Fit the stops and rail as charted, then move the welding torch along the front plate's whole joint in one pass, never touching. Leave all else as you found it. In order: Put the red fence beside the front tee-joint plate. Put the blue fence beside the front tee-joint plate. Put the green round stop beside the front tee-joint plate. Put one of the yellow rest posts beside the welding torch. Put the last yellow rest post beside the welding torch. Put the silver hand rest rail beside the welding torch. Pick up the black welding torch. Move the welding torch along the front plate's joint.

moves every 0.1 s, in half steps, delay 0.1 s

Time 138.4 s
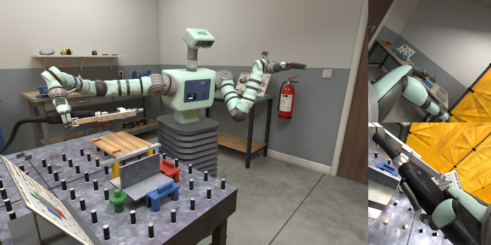C516 R387563458506599512541509409006t516527602i517552602m504538603e390539541 L632513527508508401400505492081t513510603i518411604m503411605e579580562

R498394500493492525500
R498392500493492527500t493525490i500496500m500492496
R498392502493494529500
R498394502493494527500t499525489i500492498m500493496
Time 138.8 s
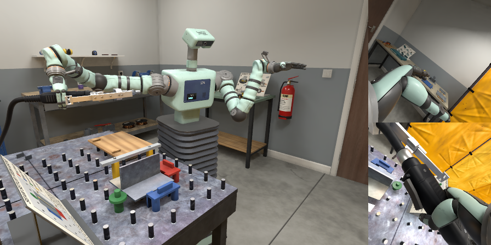C516 R384543458491599508540511409006t517526602i517552603m504538603e391530538 L632513527508508401400505492081t513510603i518411604m503411605e579580562

R500398502493492527500
R502412502495492525500e522470467
R504432503496494521500
R506456503
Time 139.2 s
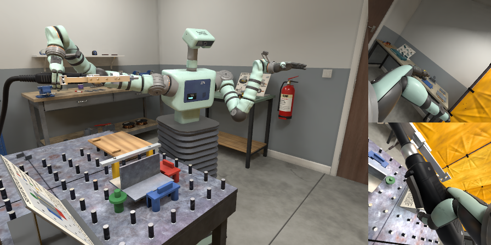C516 R381527458478597503539512409005t522526602i517551602m504537602e394524534 L632513527508508401400505492081t513510603i518411604m503411605e579580562

Rt493526490i500495499m500495498
hold
R512482503
hold
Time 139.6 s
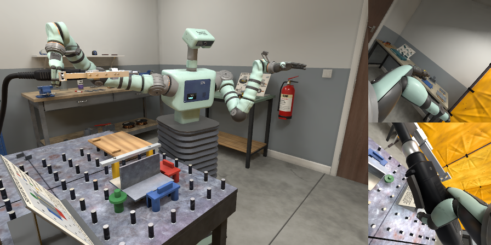C516 R381525458475597503538513409006t522525602i518551602m505538603e395522532 L632513527508508401400505492081t513510603i518411604m503411605e579580562

hold
hold
hold
Rt492527489m499493496
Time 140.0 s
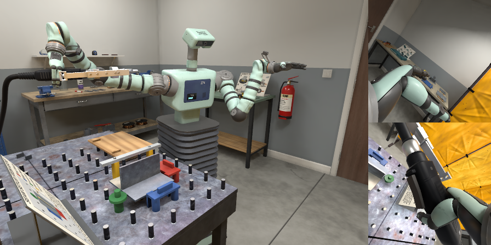C516 R381525458475597503538513409006t522525602i518551602m505538603e395522532 L632513527508508401400505492081t513510603i518411604m503411605e579580562

hold
R510482503
hold
Rt491526489
